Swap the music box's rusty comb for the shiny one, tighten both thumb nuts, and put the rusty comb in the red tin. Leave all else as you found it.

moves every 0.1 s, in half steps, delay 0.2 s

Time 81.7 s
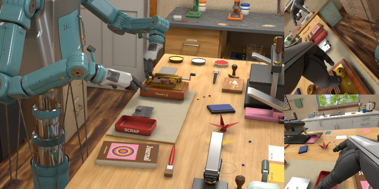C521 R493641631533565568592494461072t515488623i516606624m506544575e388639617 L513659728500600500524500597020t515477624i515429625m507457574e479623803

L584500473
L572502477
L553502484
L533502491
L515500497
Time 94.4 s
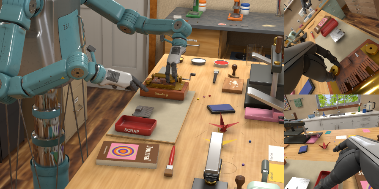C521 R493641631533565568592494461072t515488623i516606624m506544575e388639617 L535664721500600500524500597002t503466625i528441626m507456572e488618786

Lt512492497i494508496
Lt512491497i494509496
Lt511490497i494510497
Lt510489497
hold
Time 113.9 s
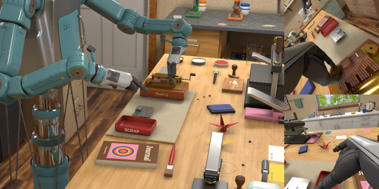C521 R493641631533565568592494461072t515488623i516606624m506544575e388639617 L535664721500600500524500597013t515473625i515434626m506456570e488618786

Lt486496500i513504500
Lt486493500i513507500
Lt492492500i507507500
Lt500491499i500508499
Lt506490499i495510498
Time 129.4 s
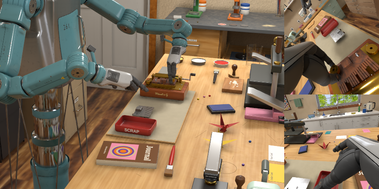C521 R493641631533565568592494461072t515488623i516606624m506544575e388639617 L535664721500600500524500597013t514473625i515434626m506456571e488618786

Lt487497500i512503500
Lt486493500i514506500
Lt491492500i509507500
Lt499492500i502508500
Lt505491499i496509498
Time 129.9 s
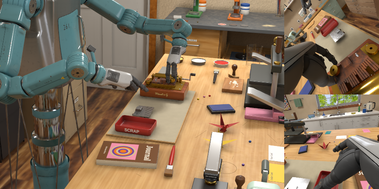C521 R493641631533565568592494461072t515488623i516606624m506544575e388639617 L535664721500600500524500597010t501471624i530436625m506456570e488618786

Lt507490499i494510497
Lt507494500i495506498
L500500500t508495499
Lt508495499i495505498
Lt510495499i495505498
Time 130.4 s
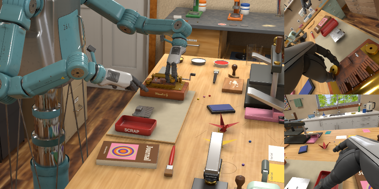C521 R493641631533565568592494461072t515488623i516606624m506544575e388639617 L535664721500600500524500597002t502466624i528441625m506456570e488618786

Lt511495498i494505497
Lt511494498i494506497
Lt511493498i494507498
Lt510492498i495508498
Li496509498
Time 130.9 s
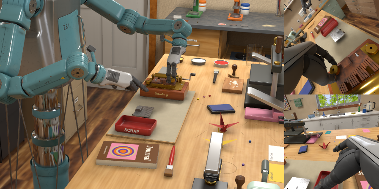C521 R494641631533565568592494461072t515488623i516606624m506544575e388639617 L535664721500600500524500597009t510471624i520436626m506456570e488618786

Lt503501500i497499500
Lt501504500i499496500
Lt500504499
Lt495502499i505498499
Lt489499500i511501500
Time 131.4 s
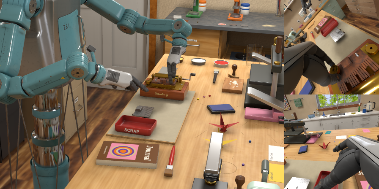C521 R493641631533565568592494461072t515488623i516606624m506544575e388639617 L535664721500600500524500597015t515474625i515433626m506456570e488618786

Lt485495500i514505500
Lt488493500i512506500
Lt495492500i504507499
Lt503491500i497509499
Lt508490499i494510498
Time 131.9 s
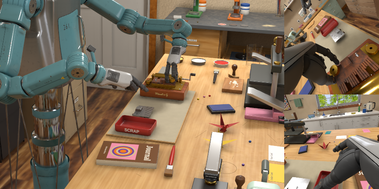C521 R493641631533565568592494461072t515488623i516606624m506544575e388639617 L535664721500600500524500597007t499469624i531438625m506456570e488619786

Lt509494500
Li496506498
Lt508495499
Lt509495499i495505498
Lt510495498i494505497
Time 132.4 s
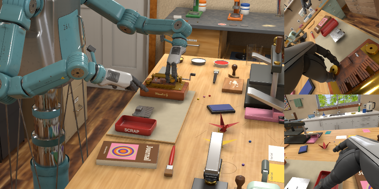C521 R493641631533565568592494461072t515488623i516606624m506544575e388639617 L535664721500600500524500597003t503466625i527441626m506456570e488618786

Lt511495498i493505497
Lt511494498i493506497
Lt510492498i494508498
Lt509491498
Lt504500500i497500500
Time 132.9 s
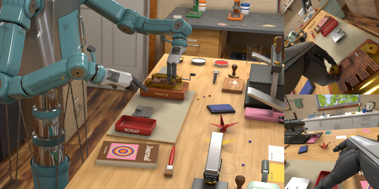C521 R494641631533565568592494461072t515488623i516606624m506544575e388639617 L535664721500600500524500597010t511471625i518436626m506456570e488618786

Lt503503500i499497500
Lt501505499i499496499
Lt498503499i503497499
Lt491500500i508499500
Lt486496500i513504500
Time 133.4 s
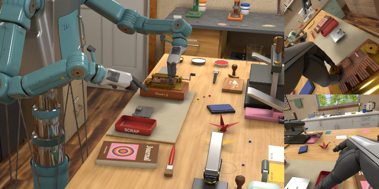C521 R493641631533565568592494461072t515488623i516606624m506544575e388639617 L535664721500600500524500597016t515475624i516432625m506456570e488618786

Lt486493500i513507500
Lt493492500i508507500
Lt500491500i500508499
Lt506490499i495510498
Lt507491499i494510498
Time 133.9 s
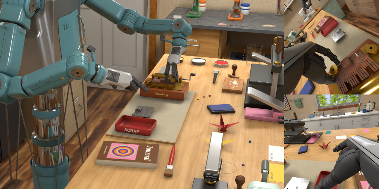C521 R493641631533565568592494461072t515488623i516606624m506544575e388639617 L535664721500600500524500597004t500467624i531440625m506456570e488619786

Lt508495500i496506499
Lt508495500i496506498
Lt509496499i495505497
Lt510495498i494505497
Lt511495498i494505497
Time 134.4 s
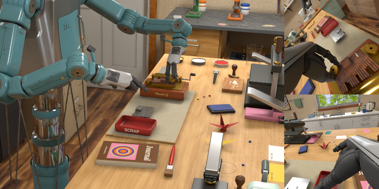C521 R493641631533565568592494461072t515488623i516606624m506544575e388639617 L535664721500600500524500597003t503467625i527440626m506456570e488618786

Lt511494498i494506498
Lt510493498i494507498
Lt509491498i495508498
Lt508491498
Lt504494498i499506498
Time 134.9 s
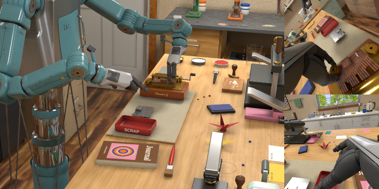C521 R494641631533565568592494461072t515488623i516606624m506544575e388639617 L535664721500600500524500597010t512471625i517436626m506456570e488618786

Lt502500499i500500499
Lt501505500i500496500
Lt501504500
hold
hold
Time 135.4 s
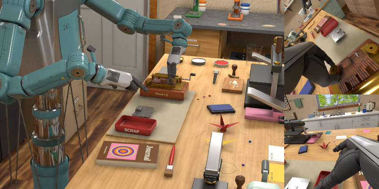C521 R493641631533565568592494461072t515488623i516606624m506544575e388639617 L535664721500600500524500597016t515475624i516432626m506456570e488618786

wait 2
Lm500500502
Li500499500
Lm500500502
Lt500495500i500506500m500500502
hold
Lt500495500i500507500
Lt500499500i500503499
Lt500495499i500507498m500500499
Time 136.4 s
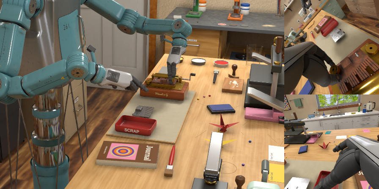C521 R493641631533565568592494461072t515488623i516606624m506544575e388639617 L535664721500600500524500597012t515473625i515435626m506456574e488618786

Lt500492498i501510497m500500497
hold
Lt501491498m500500497
Lt501492498i502510497m500500497
Lm500500497
Lm500500497
hold
Lm500500497
hold
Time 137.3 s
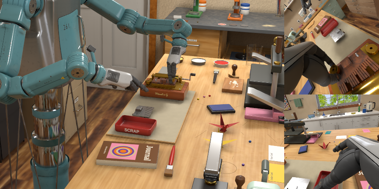C521 R493641631533565568592494461072t515488623i516606624m506544575e388639617 L535664721500600500524500597011t515472624i516436626m507456567e488619786

Lm500500497
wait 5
Lt501496499i501504499m500500501
Lt500504500i500496500m500500502
Lt498505500i501496500m500500503
Lt493503500i506498500m500500503
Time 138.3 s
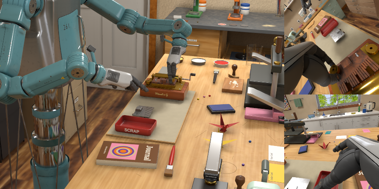C521 R493641631533565568592494461072t515488623i516606624m506544575e388639617 L535664721500600500524500597013t515473624i516434626m507456565e488619786

Lt488498500i512502500
Lt486493500i514506500m500500502
Lt490492500i510508500
Lt497492500i503508499m500500502
Lt504491499i496509498
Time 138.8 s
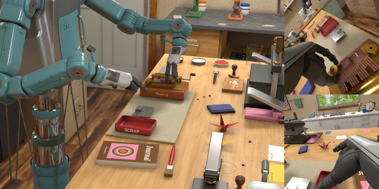C521 R493641631533565568592494461072t515488623i516606624m506544575e388639617 L535664721500600500524500597009t500471625i531437626m507456568e488618786

Lt508490499i494510497
Lt508494500i495507499
Lt507496500i495506499m500500501
Lt508496499i494505498
Lt509496499i494505497
Lt511495498i494505497
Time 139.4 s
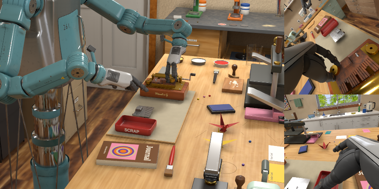C521 R493641631533565568592494461072t515488623i516606624m506544575e388639617 L535664721500600500524500597002t502466625i528442626m507456570e488618786

Lt511494498i493506497
Lt511493498i493507497
Lt510492498i494508498
Lt508491498
Lt502501500i498499500
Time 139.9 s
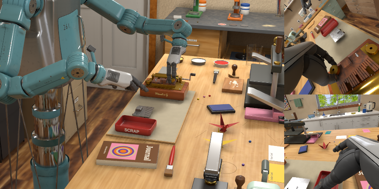C521 R493641631533565568592494461072t515488623i516606624m506544575e388639617 L535664721500600500524500597010t512471625i518436626m507456570e488618786

Lt501504500i500497500
Lt500505499i500496499
Lt496503499i504497499
Lt489500500i510500500
Lt484495500i514505500
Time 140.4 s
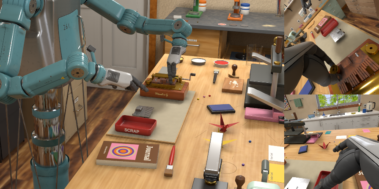C521 R493641631533565568592494461072t515488623i516606624m506544575e388639617 L535664721500600500524500597016t517475624i515433626m507456570e488619786

Lt485492500i513508500
Lt493491500i506508500
Lt501491500i499509499
Lt507490499i494510498
Lt509494500
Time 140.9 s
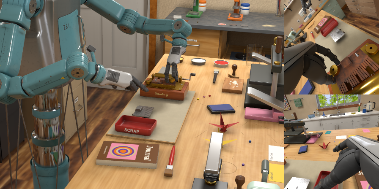C521 R493641631533565568592494461072t515488623i516606624m506544575e388639617 L535664721500600500524500597005t499468625i531440626m507456570e488619786

hold
Lt508496500i496506498
Lt508495499i495506498
Lt508495498i494505497
Lt509495498i494506497
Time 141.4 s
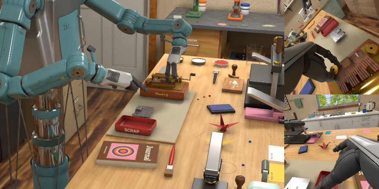C521 R493641631533565568592494461072t515488623i516606624m506544575e388639617 L535664721500600500524500597003t503467625i528441626m507456570e488618786

Lt509494498i494506497
Lt508493498i495507497
Lt507493498
Lt502501500i498499500
Lt501503500i500497500
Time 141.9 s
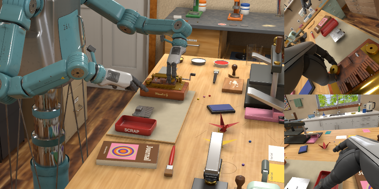C521 R494641631533565568592494461072t515488623i516606624m506544575e388639617 L535664721500600500524500597009t510471625i520437626m507456570e488618786

Lt500505500i501496500
Lt498503500i502497500
Lt494500500i506500500
Lt489496500i509504500
Lt489493500i510507500
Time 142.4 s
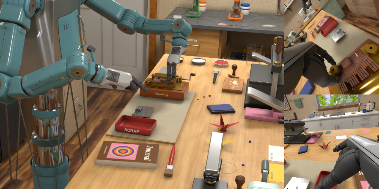C521 R493641631533565568592494461072t515488623i516606624m506544575e388639617 L535664721500600500524500597016t510475625i521432626m507456570e488619786

Lt493493500i506507500
Lt500492500i500507499
Lt506491499i495509498
Lt508491499i494510497
Lt508495499i496506498
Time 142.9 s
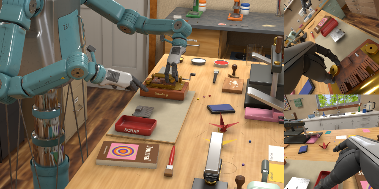C521 R493641631533565568592494461072t515488623i516606624m506544575e388639617 L535664721500600500524500597002t499466625i530441626m507456570e488619786

Lt508496500
hold
hold
Li496506498
hold
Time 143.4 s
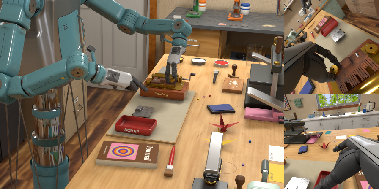C521 R493641631533565568592494461072t515488623i516606624m506544575e388639617 L535664721500600500524500597002t503466625i529442626m507456570e488618786

Lt506495499
hold
hold
Lt504493499
Lt500498500i501501499
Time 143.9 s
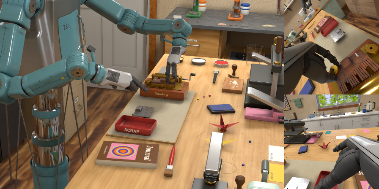C521 R493641631533565568592494461072t515488623i516606624m506544575e388639617 L535664721500600500524500597004t503467624i527441626m507456570e488619786

Lt496502500i503497500
Lt497503500i502496500
Lt502506500i498494500
Lt508507500i492494500
Lt512506500i488495500
